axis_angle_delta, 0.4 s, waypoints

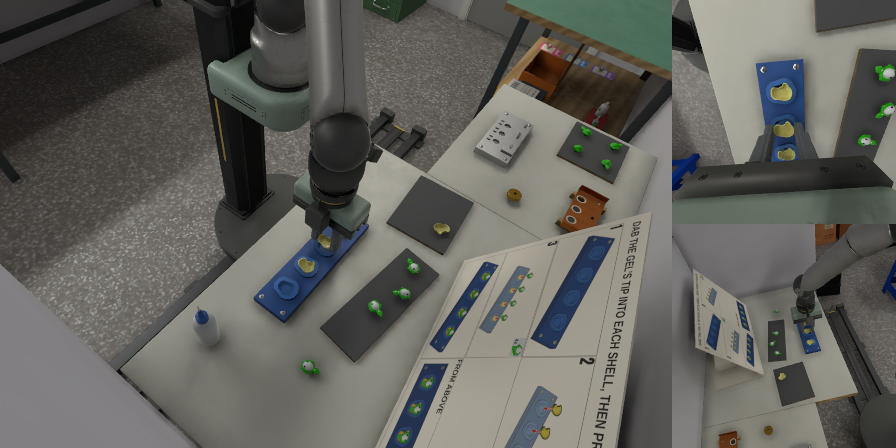R 402 -316 41, 0 0 -100, 100 0 0, 28. Base. Camera 601 -662 636, -28 52 -81, 80 59 10

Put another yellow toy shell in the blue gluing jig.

position: 0.0 0.0 -0.5; rotation: 0.20 0.17 -0.97 0.1; gripper: 2.5
base: 0.0 0.0 0.0
